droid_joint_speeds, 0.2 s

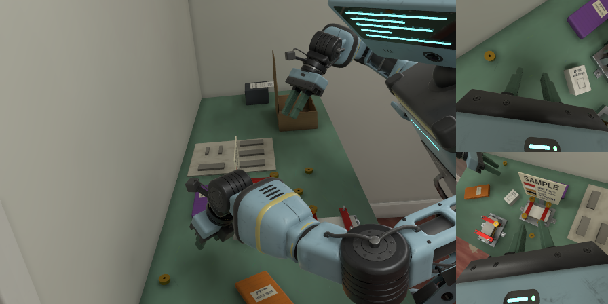R joints 150 77 -95 135 -85 66 28, 444 -249 1068, 54 36 -76, 57 -82 0, 26. L joints 111 28 -80 79 -100 62 2, 669 81 900, 36 -40 -84, -75 -66 0, 38. Torso joints 369. Base. Camera 524 890 1506, 8 -90 -43, -99 -4 -11

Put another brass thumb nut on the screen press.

[0.00, 0.00, 0.00, 0.00, 0.00, 0.00, 0.00, 0.76, -0.04, -0.12, -0.16, -0.18, -1.29, -0.21, 2.11, 0.65, 0.000, 0.000, 0.000, 0.00]
